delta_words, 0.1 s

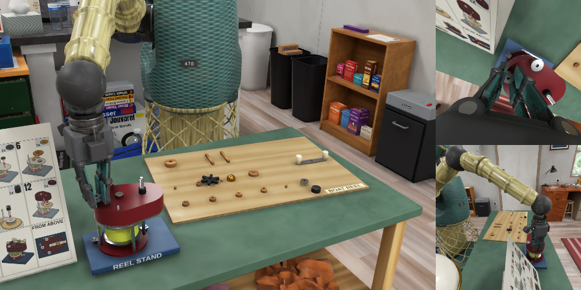R -241 477 782, 1 100 0, 82 -1 58, 16. Camera 631, 1 42 91, 100 -2 0

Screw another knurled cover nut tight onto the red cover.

R right 0 tipaway 0 open 10
